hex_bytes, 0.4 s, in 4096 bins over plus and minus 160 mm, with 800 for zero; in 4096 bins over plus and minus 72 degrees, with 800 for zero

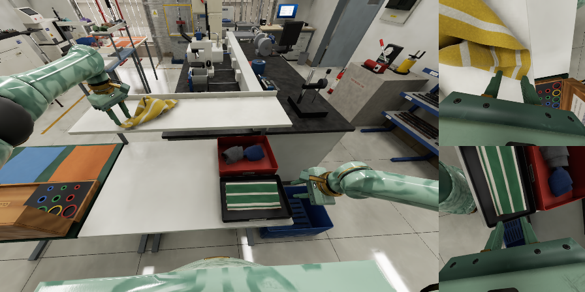R 288 515 246, -25 91 32, 0 -33 94, 35. L -393 367 481, 3 100 -1, -37 0 -93, 40. Base. Head -3 48. Camera 688, 0 74 67, 100 0 0

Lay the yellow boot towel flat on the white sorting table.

800800800800800800AD78168038377F77F3847A29800800800800800
